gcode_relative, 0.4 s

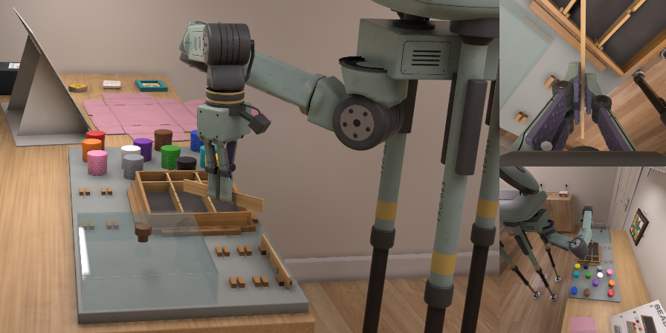R 533 141 107, -2 2 -100, -75 -66 1, 3. Base. Camera 816 1448 576, -23 -92 -30, -97 22 6

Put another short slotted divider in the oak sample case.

G91 G1 X19.0 Y-91.2 Z-0.9 A1.4 B0.6 C29.4 S0.0
